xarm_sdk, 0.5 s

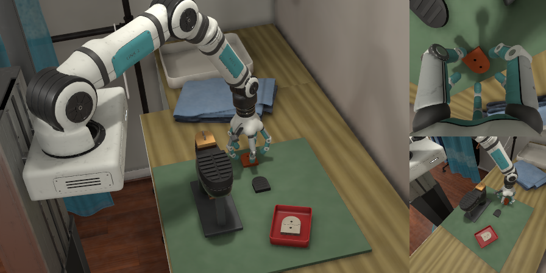R 493 421 858, 0 0 -100, -13 99 0, 77, tips 0 -47 147, 44 -14 147, 28 38 147, -27 37 147, -44 -14 147. Base. Camera 346 -1036 1988, 1 81 -59, 99 -8 -9
arm.set_servo_cartesian([492.8, 421.3, 857.5, 179.8, 0.0, -172.6])
arm.set_gripper_position(415)
arm.move_thumb(0.0, -46.7, 147.0)
arm.move_index(43.8, -14.2, 146.8)
arm.move_middle(27.6, 38.0, 147.0)
arm.move_ring(-27.1, 37.3, 146.8)
arm.move_little(-44.2, -14.0, 146.6)
base.move(0.0, 0.0, 0.0)

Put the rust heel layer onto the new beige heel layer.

arm.set_servo_cartesian([492.9, 421.5, 830.6, 179.9, -0.1, -173.1])
arm.set_gripper_position(386)
arm.move_thumb(0.0, -43.1, 146.8)
arm.move_index(41.4, -13.3, 146.6)
arm.move_middle(25.5, 35.0, 146.8)
arm.move_ring(-25.2, 35.0, 146.6)
arm.move_little(-41.4, -13.7, 146.5)
base.move(-0.1, -0.1, 0.0)
